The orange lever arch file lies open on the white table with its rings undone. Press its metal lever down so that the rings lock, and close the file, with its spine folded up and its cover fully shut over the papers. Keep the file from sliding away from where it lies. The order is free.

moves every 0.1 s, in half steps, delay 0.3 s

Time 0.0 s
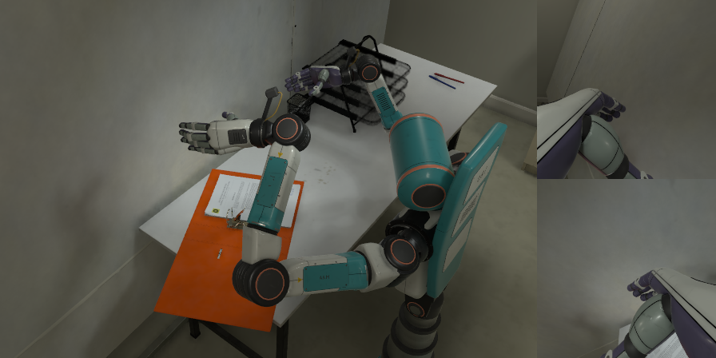C542 R525750630426520436438517577093t515490622i521603619m504605623r487605619l472601598e618806623 L463702521444532576582509557093t515510622i521397619m504395623r487394619l472398598e496745441

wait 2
L500502502498502500500
L501508508494504500500
L499514514492506499500e495508508
L497520520488510499500e493512512
R502498500 L498526524484514499500e491520511
L498530528482516499500e491518515
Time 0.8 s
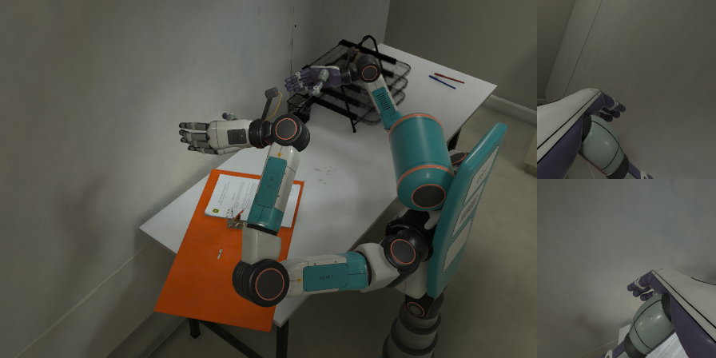C542 R525750630426520436438517577093t515490622i521603619m504605623r487605619l472601598e618806623 L463703522445535576583511555093t515510622i521397619m504395623r487394619l472398598e496745441

L498536532480518497500e489524515
L498542536478522497500e489526517
L498548538478526499500e489534515
Re502500500 L498554538476528500500e489540517
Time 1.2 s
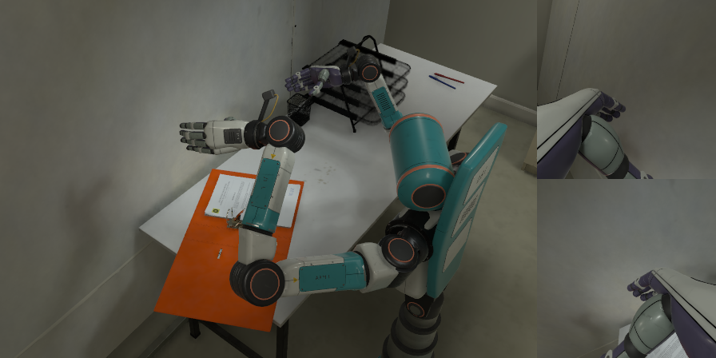C542 R525750630426520436438517577093t515490622i521603619m504605623r487605619l472601598e618806623 L463709528454545577588516544093t515510622i521397619m504395623r487394619l472398598e494749444

L500560538474530500500e489546517
L500564538474532500500e489552519
L500568536476534502500e493552516
L502572532478536503500e497558512
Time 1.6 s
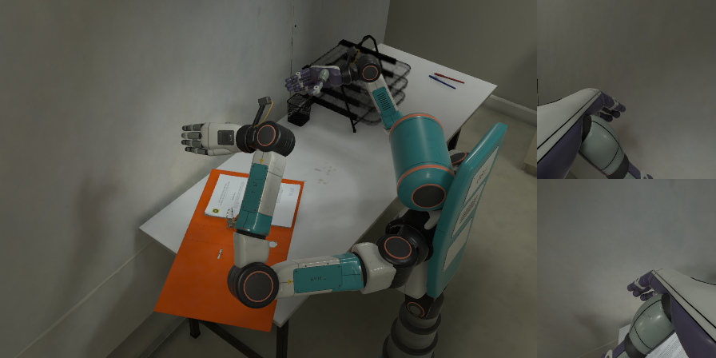C542 R525750630426520436438517577093t515490622i521603619m504605623r487605619l472601598e618806623 L463721536470559575595521522093t515510622i521397619m504395623r487394619l472398598e492756447

L504574528478538503500e499562512
L502578526480538503500e501568514
L499580522482538505500e505572512
R500498498 L499582516486538507500e510576507
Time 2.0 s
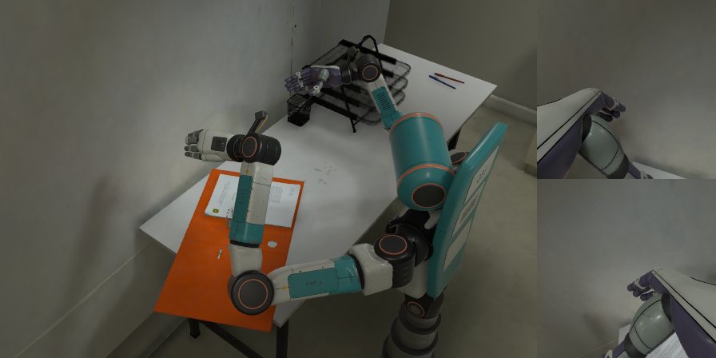C542 R525750630426520436438517577093t515490622i521603619m504605623r487605619l472601598e619805623 L464737544488572569597524492093t515510622i521397619m504395623r487394619l472398598e490767451

L499584508488538507500e516578501
L498586502491536509500e520578499
L496586496495532510500e526578494
L495588490497530510500e531578490
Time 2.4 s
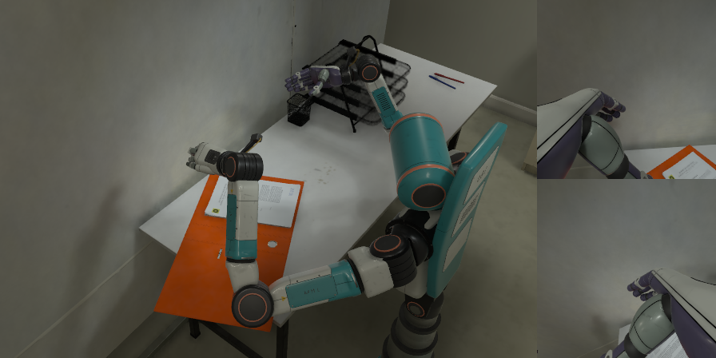C542 R525750630426520436438517577093t515490622i521603619m504605623r487605619l472601598e618806623 L464755548503580560589525462093t515510622i521397619m504395623r487394619l472398598e491783453

L493588482499528510500e537574486
L490588477501524512500e543572481
L490588471501520514500e547568477
L490588463501518514500e550564475
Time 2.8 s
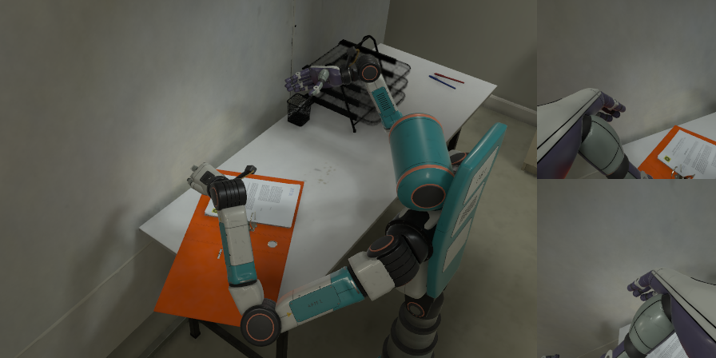C542 R525750630426520436438517577093t515490622i521603619m504605623r487605619l472601598e618806623 L464775546512583555575529440093t515510622i521397619m504395623r487394619l472398598e497800452

L487586457501514516500e554560472
L487586451501510516500e558554470
L490584444501506516500e560548466
L490580441499504516500e560542464
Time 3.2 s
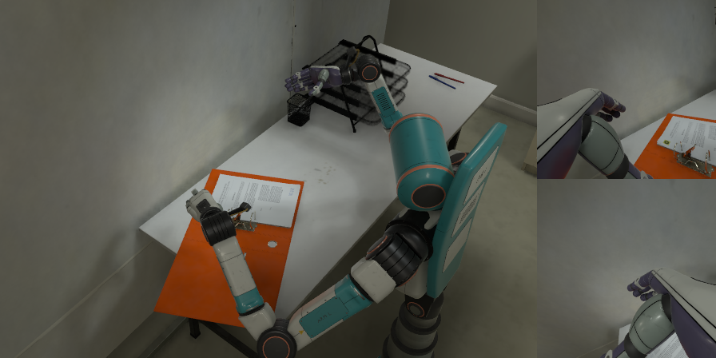C542 R525750630426520436438517577093t515490622i521603619m504605623r487605619l472601598e618806623 L461794539511583555562537431093t515510622i521397619m504395623r487394619l472398598e507815447

L492576438499502516500e560534464
L494572436497500516500e560528464
L494568434495498516500
L496564434495498516500
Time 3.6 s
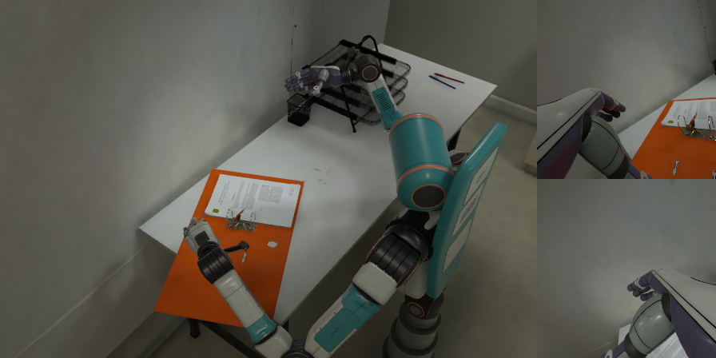C542 R525750630426520436438517577093t515490622i521603619m504605623r487605619l472601598e618806623 L458812527503583555553545428093t515510622i521397619m504395623r487394619l472398598e520826440

L498558434493496514500
L500550438493496512500
L500544442493496512500
L501538446493496510500
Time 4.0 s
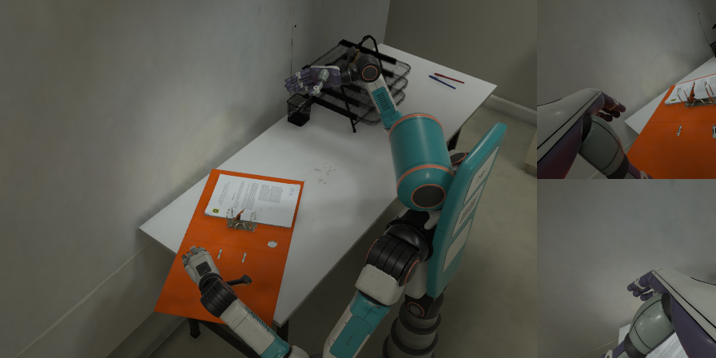C542 R525750630426520436438517577093t515490622i521603619m504605623r487605619l472601598e618806623 L457827512492585553549550428093t515510622i521397619m504395623r487394619l472398598e533832433

L503530452493496508500e533498476
L503526460495498508500e527496478
L502520468494498506500
L503514478496498504500
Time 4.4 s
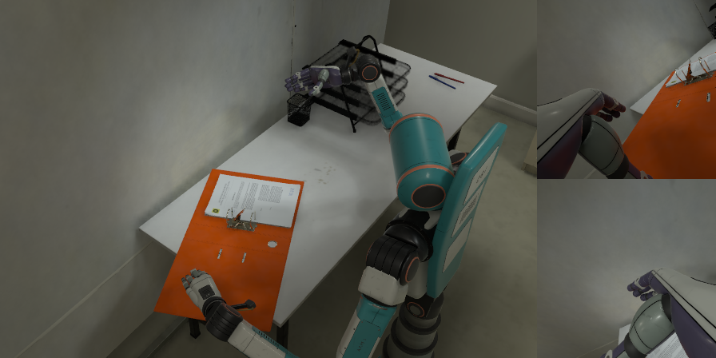C542 R525750630426520436438517577093t515490622i521603619m504605623r487605619l472601598e618806623 L457836500483586548547550427093t515510622i521397619m504395623r487394619l472398598e543834427

L501506486
hold
L500500498
hold
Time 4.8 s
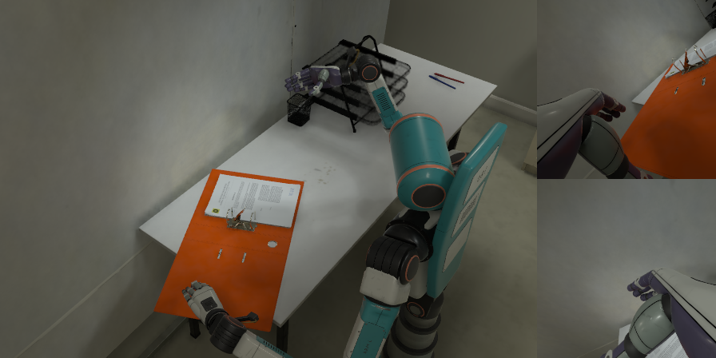C542 R525750630426520436438517577093t515490622i521603619m504605623r487605619l472601598e618806623 L457840493478587545545550426093t515510622i521397619m504395623r487394619l472398598e548833424

hold
hold
hold
hold
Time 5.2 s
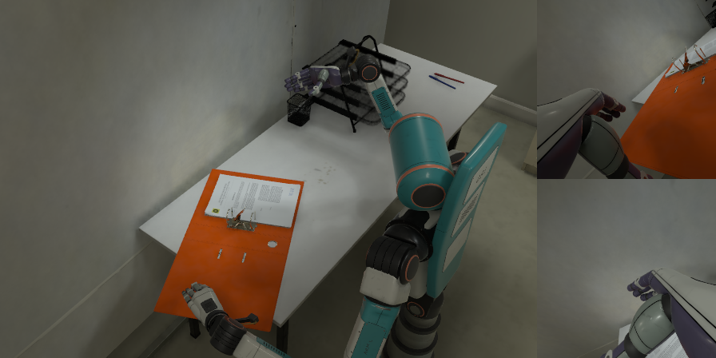C542 R525750630426520436438517577093t515490622i521603619m504605623r487605619l472601598e618806623 L457841493478587545546550426093t515510622i521397619m504395623r487394619l472398598e548833424

L498498504
L498498506
hold
L502500498
hold
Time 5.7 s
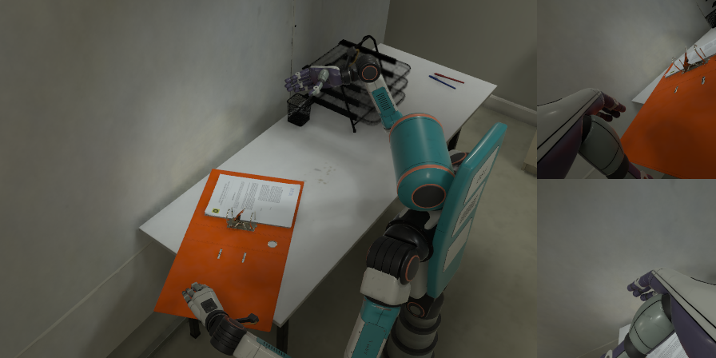C542 R525750630426520436438517577093t515490622i521603619m504605623r487605619l472601598e618806623 L457841493478587545545550426093t515510622i521397619m504395623r487394619l472398598e548833424

R496500496502498500500t500502500i500498501m500498500r500498500l500498501 Lt500498500i500502501m500502500r500503500l500502501
R486504493508492497500t500506500i500495502m500494500r500494500l500496502 Lt500494500i500505502m500506500r500506500l500504502
R473510484516482497500t500509500i500492502m500491500r500491500l500494503 L500500500t500491500i500508502m500509500r500509500l500506503
R454522471528470496500t500510500i500491503m500489500r500490500l500494503 L500502500t500490500i500509503m500510500r500510500l500506503
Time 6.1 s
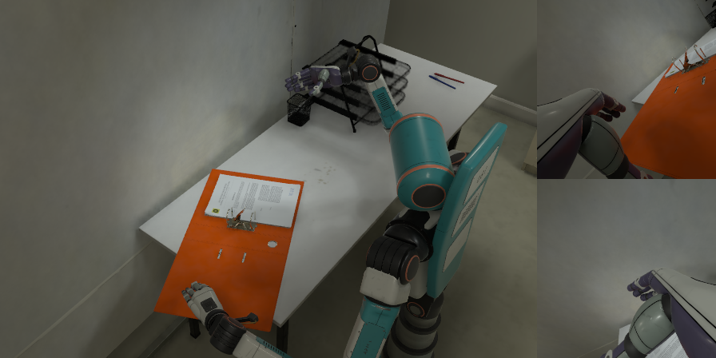C542 R525750630426520436438517577093t515490622i521603619m504605623r487605619l472601598e618806623 L457841493478587545545550426093t515510622i521397619m504395623r487394619l472398598e548833424

R439536462538462496500t500503500i500501500m500499500r500495500l500496502 L500504500t500497500i500499500m500501500r500505500
R431550454542456497500t501516500i500491502m500494500r500496500l500496502 L500504498t500484500i500509502m500506500r500504500l500504502
R427560449544450501500t500501500i500499500m500498500r500499500l500502499 L502506498t500499500i500501500m500502500r500501500l500498499
R428568444546448505500t500502500i500497501m500495500r500497500l500501500 L502506500t500498500i500503501m500505500r500503500l500499500
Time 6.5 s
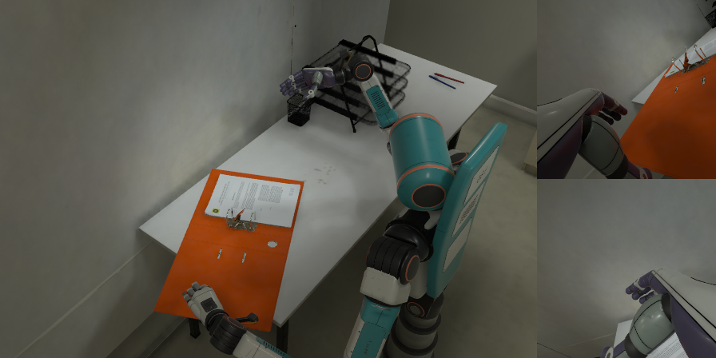C542 R519753627435529430429510569082t515499622i521595621m504596623r488596620l472595602e614803623 L457841493478587545545550426082t515501622i521405621m504404623r488404620l472405602e548833424

R430574442547448509500t500503500i500496501m500498500l501498501 L500506500t500497500i500504501m500502500l501502501
R434580440545446513500t501519499i499488502m500495500 L500506498t501480499i499512502m500505500
R436584438545446517500t500498500i500499500m500499500l500499500 L502508498500498500500t500502500i500501500m500501500l500501500
R438590436543448521500t499493500l500499500 L502510500t500507500l500501500
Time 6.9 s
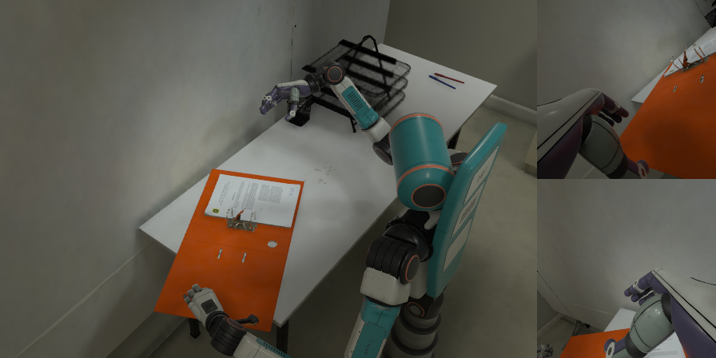C542 R505767615463554425408491539072t515505622i521592622m504592623r488593620l472595602e601800620 L457842493478587545545550426072t515495622i521408622m504408623r488408620l472405602e548834424

R440592436542446523500 L502508500
R444596435542446525500 L500508498
R446600435542448527500 L500510498
R448604437540448532500 L502510500
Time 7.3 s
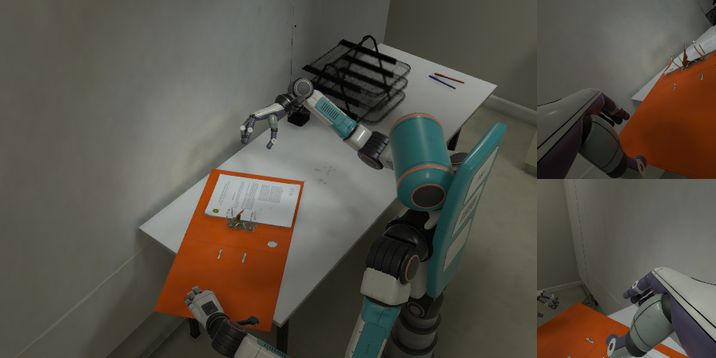C542 R491786602484574435404473494065t515509623i521588623m504589623r488591620l472592603e587799612 L457844493478587545546550426065t515491623i521412623m504411623r488409620l472408603e549834424

R452602443538448532500 L502510500
R459596449534454530500 L502508498498500500500
R467580458528462526500 L500506498
R478556471519474519500e474478474 L500504498
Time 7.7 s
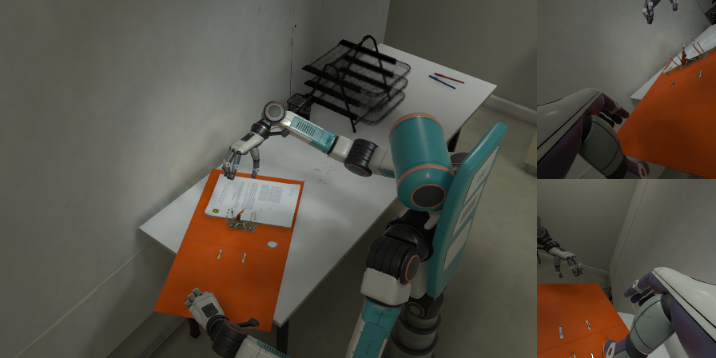C542 R479809589489589455423464448070t515505622i521590623m504590623r488591620l472591603e574797601 L457846493478587545546550426070t515495622i521410623m504410623r488409620l472409603e550835425

R487532485511486511500e487482491
R496512496e496492496
R500500498502498502500
hold
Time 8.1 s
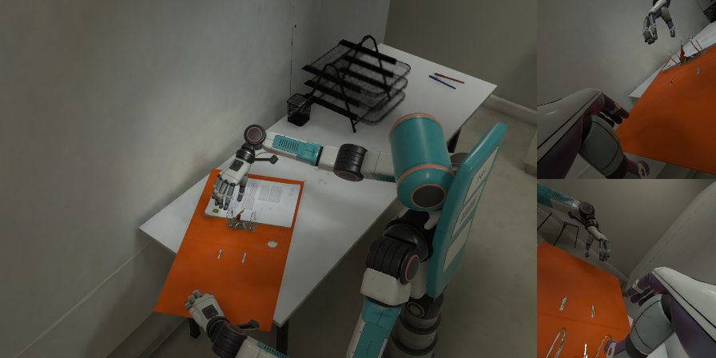C542 R471826580484594469448465422070t515505622i521590623m504590623r488591620l472591603e565793591 L457848492478587544546549426070t515495622i521410623m504410623r488409620l472409603e550835425

hold
hold
hold
L502498498
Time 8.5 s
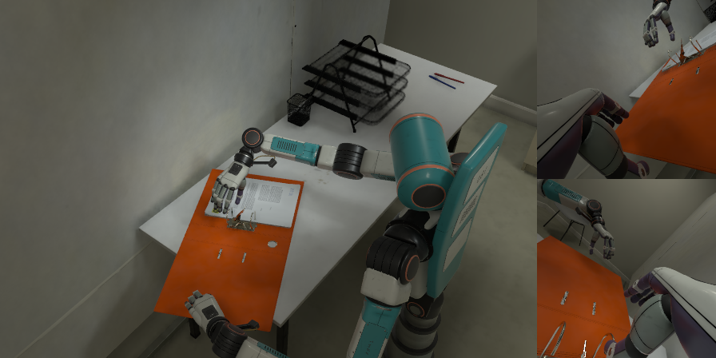C542 R471828579482594471452466419070t515505622i521590623m504590623r488591620l472591603e564792591 L457848492478587544546549426070t515495622i521410623m504410623r488409620l472409603e550835425

hold
L502500498
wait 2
R502502500 L502502500
R510518497500502500500 L506522506502500500500
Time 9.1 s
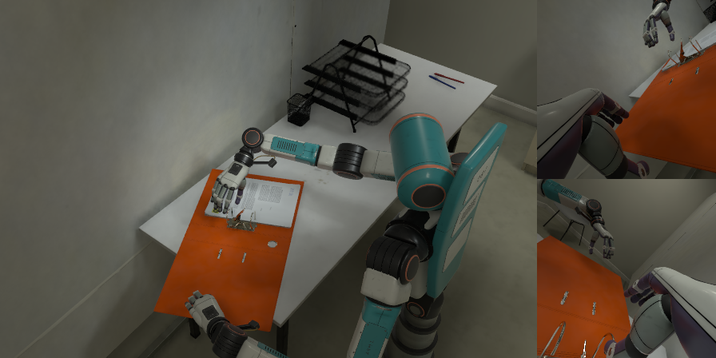C542 R471828579482594471451466419070t515505622i521590623m504590623r488591620l472591603e564792591 L457848492478587544546549426070t515495622i521410623m504410623r488409620l472409603e551835425

R518536495e525538518 L511544511502502500500
R522540495e527536518 L511548521
R520534495e523532513 L508538528
R522530495 L508520530
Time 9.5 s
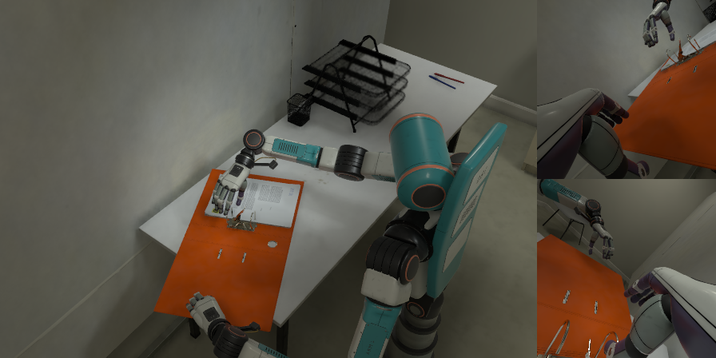C542 R472831579482594471451466420070t515505622i521590623m504590623r488591620l472591603e566794591 L458852493478587545546550426070t515495622i521410623m504410623r488409620l472409603e552836426

R522534495t502499500 L506502530
R516536497 L503484520
R510540497t502496500 L503474510
R506538500t502495499 L502456504
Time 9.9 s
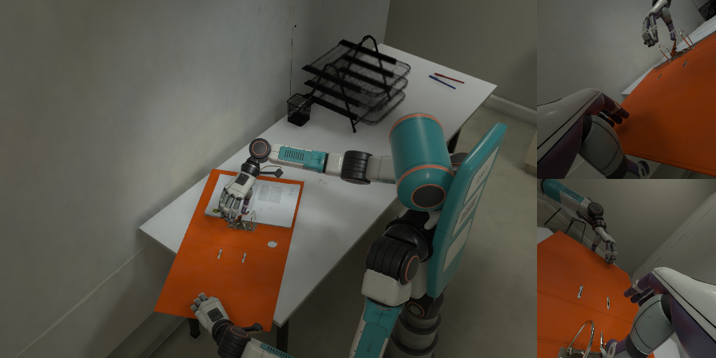C542 R476838578482594472451466420067t514507622i521590623m504590623r488591620l472591603e571801595 L460859499478587545545550426070t515495622i521410623m504410623r488409620l472409603e554839429

R502534504t502494499 L502436504
R500520502t500494499 L503416510496500500500t501499499
R498500500t499499500 L503400516
R498472506t498498501 L506390528496500500500
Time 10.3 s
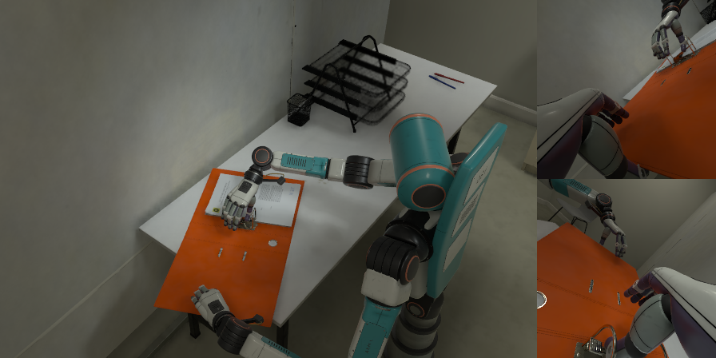C542 R478846578482594472451466420069t516506622i521590623m504590623r488591620l472591603e574806594 L460851501478587545545550426070t514495622i521410623m504410623r488409620l472409603e552838429

R497440512 L509384542494500500500e436472502
R502418526t499500500 L513384553494500502500
R509410540i500498500m500498500r500499500l500505498 L514388561494500502500
R525418546500500504500t500505500i500495500m500495500r500496500l500502499 L517396573494500500500
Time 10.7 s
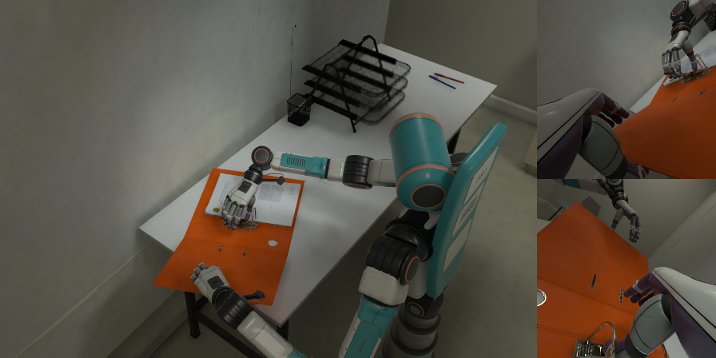C542 R478844578482594471450466420070t516504622i521590623m504590623r488591620l472591603e573805594 L461829505478588542545547424070t515495621i521410623m504410623r488409620l472409603e544833425

R541430543503498508500t500508500i500492500m500492500r500492500l500498501 L519402583494500500500t500500501e405454546
R555442545507498514500t500510500i500490500m500490500r500490500l500497502 L520412591494500502500e408456566
R563448544509496519500t500509500i500490500m500489500r500489500l500497501 L522420599496500502500e413458582
R565452544509496521500t500507500i500489500m500489500r500489500l500496502e571514550 L525432607496500500500t501499500e422462599
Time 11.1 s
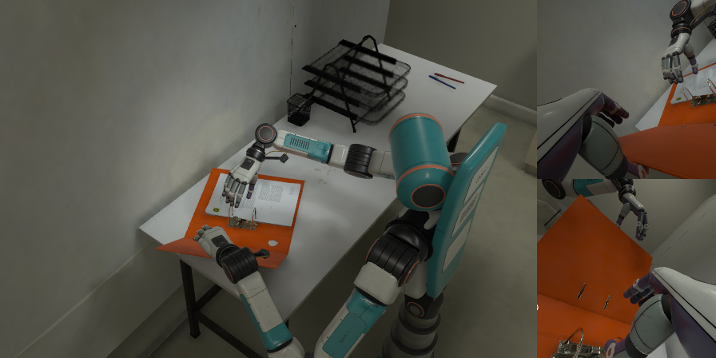C542 R481826587480594472451466420064t515507622i521586623m504586623r488588620l472593602e575800600 L464806520477590537545544422070t515495621i521410623m504410623r488409620l472409603e526824429

R561452542510496525500t500505500i500489500m500489500r500489500l500493502 L523444613496500500500e435466616
R559446540512494529500t500505500i500490500m500494500r500489500l500494502 L524454619496500502500e452470623
R559442538516494533500t500505500i500496500m500494500r500494500l500493502 L526466621496500502500e466474626
R559438538519494539500t500506500i500496500m500496500r500495500l500493502 L525478617496500502500e481480617
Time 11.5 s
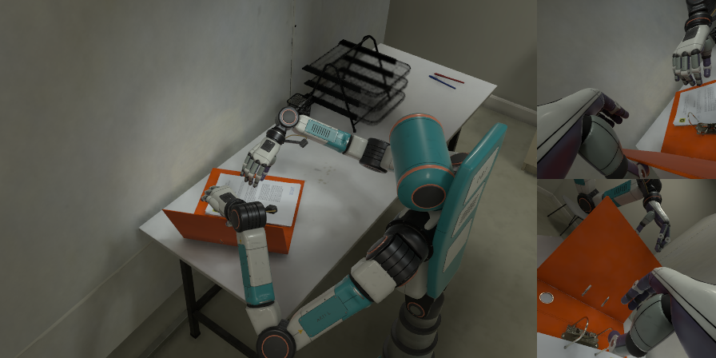C542 R494815597466592479458465416040t515517622i521573623m504573623r488574620l472588604e590803611 L469790542477591533545540420070t515495622i521410623m504410623r488409620l472409603e507815447

R559438538521494543500t500508500i500498500l500491502 L525490611
R554438533519494541500t500505500l500490501 L524498597500502502500
R543442521514494533500t500505500m500499500l500489501 L519506579
R527446508509496519500t500502499i500498500l501495500 L512508559
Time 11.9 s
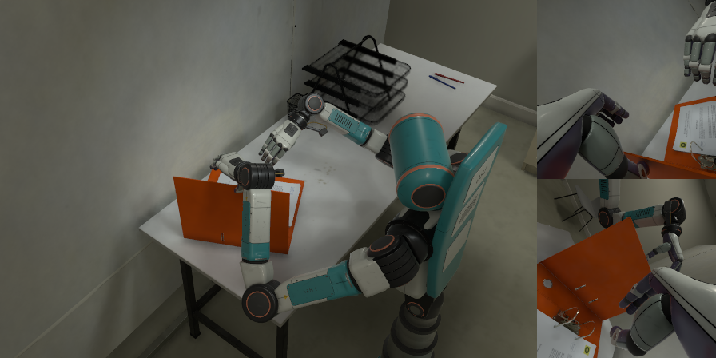C542 R506801606443581488471467410026t515524622i521565623m504565623r488565620l472579607e605805619 L474784567475592529545538419070t515495622i521410623m504410623r488409620l472409603e498809474

R514448497t500508497i500496499m500497499l501496500 L509506540
R507452492t499500500i499500500m500500499l500501500 L502490506
R507454492t499500501i500502500m500501500l500498500 L496476476t500502500i500498500m500498500r500499500l500499500
R507462488 L490466443502496498500t500505500i500495499m500495500r500495500l500496499
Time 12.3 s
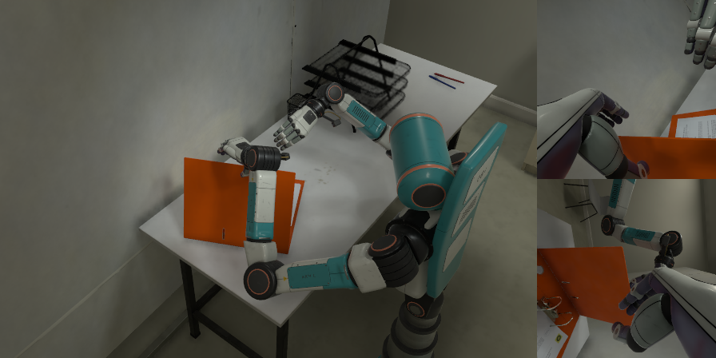C542 R513789610428569494481471406019t516530622i521563623m504564623r488564620l472568608e614806622 L477785583475592529544538418070t515495622i521410623m504410623r488409620l472409603e500807489

R505474482 L489464417500492496500t500508500i500492498m500491500r500492500l500494497
R499488458504502504500 L491470396500490496500t500510500i500491498m500490500r500493500l500493496
R492496434508506505500 L493478388500488496500t500510500i500491497m500490500r500492500l500493496
R487502415508506505500 L495488392500488494500
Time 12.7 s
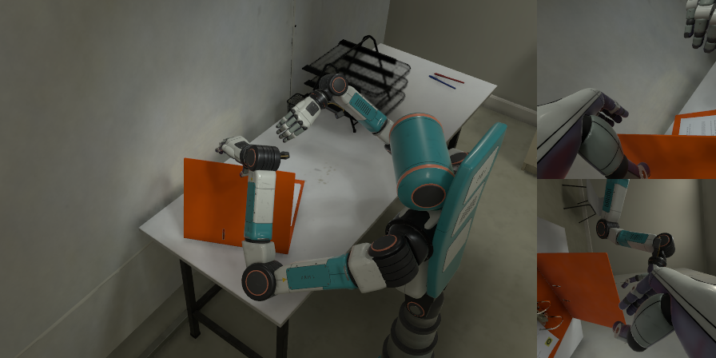C542 R515780608428569493480471406019t515531622i521564623m504564623r488564620l473567608e613802623 L476780576475592530546538420076t515498622i521407622m504407623r488406620l472406603e498805487

R484504409508506505500 L496496400500488494500
R485506421506504504500 L498504406500488494500r500497500
R488508437504502502500 L500506408500488494500
R491514452 L502510412500488494500
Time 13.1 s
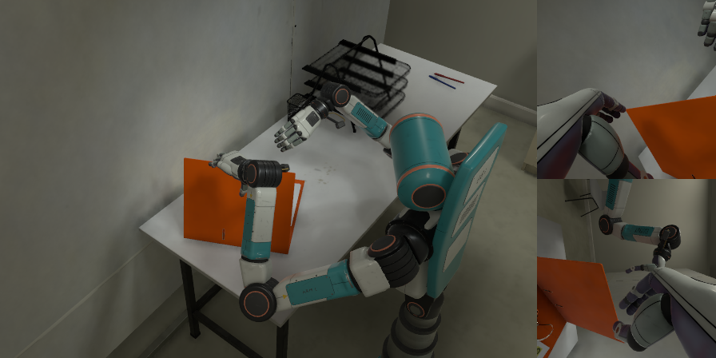C542 R512779593425567500478475406019t515531622i521564623m504564623r488564620l473566608e612803622 L475776553476593528554537424093t515509622i521397619m504396623r487397620l472399599e497805472

R494516462502500500500 L505512422500490496500
R497510480 L503508452
R500504494500500500500 L501504484498498498500
hold
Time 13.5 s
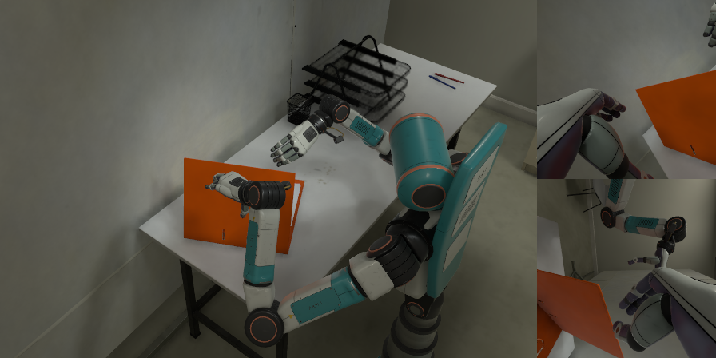C542 R510782581425566503476478405019t515531622i521564623m504564623r488564620l473566608e608806620 L475778533477594527562535430093t515510622i521397619m504395623r487394620l472398598e499807456

hold
R500520498t500502500m500498500r500497500l500496500
R498542498t500506500i500497500m500495500r500494500l500493500 L502498498
R498548496500498500500m500495500r500494500l500493500
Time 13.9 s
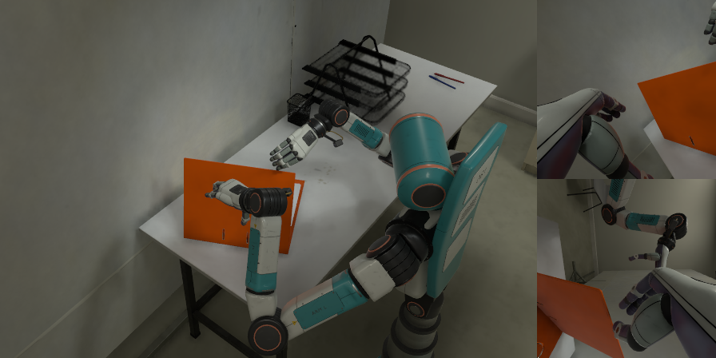C542 R509783579425566504476478405019t515531622i521564623m504564623r488564620l473566608e607807619 L475779530477594526563534430093t515510622i521397619m504395623r487394620l472398598e501808451

R499540490t500505500i500497500m500495500r500494500l500493499
R499528490t500505500i500497499m500495500r500494500l500493499
R500514494t500505500i500495499m500495500r500494500
R500506498t500505500i500498500m500495500r500499499l500498500
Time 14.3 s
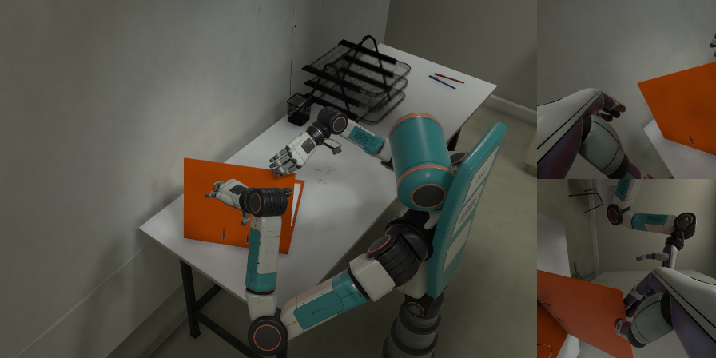C542 R509791578425566503477478405010t515536622i521562623m504560623r488558620l472559608e610810618 L475779529477594525563534430093t515510622i521397619m504395623r487394620l472398598e501808451

Rt500505500i500501500m500495500
Rt500500499i500499500m500500499 L500500500
Ri500496499m500500499
hold
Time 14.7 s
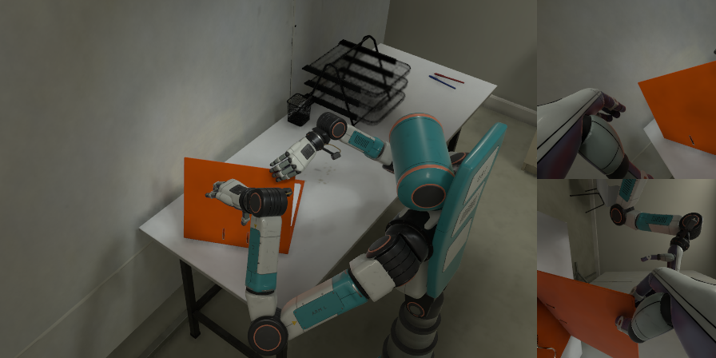C542 R509794577425566503477478405002t515540623i521558622m504555624r487554620l472554607e611813617 L475779529477594525563534430093t515510622i521397619m504395623r487394620l472398598e501808451

Ri500496499r500501500
Rt501502500i500501500l500499500
Rt501508497i500498499m500498499l500498500
Rt502513495i500495499m500496499r500499500
Rt502515494i499492498m500495498
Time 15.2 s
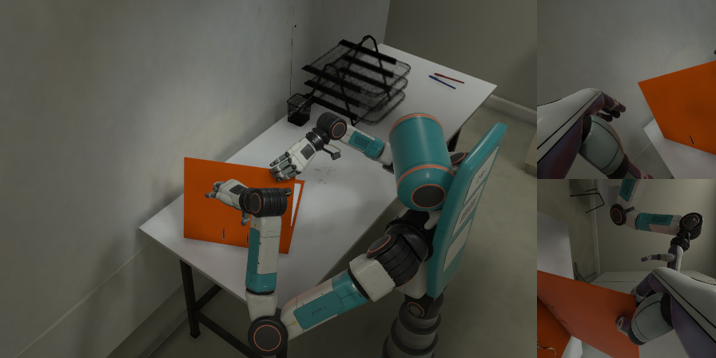C542 R509794577425566503477478405001t515539622i521555621m504555623r488555619l472554607e611813617 L475779529477594525563534430093t515510622i521397619m504395623r487394620l472398598e501808451

Rt502513495
Ri499492497m501494497
Rt502514494r500499500
hold
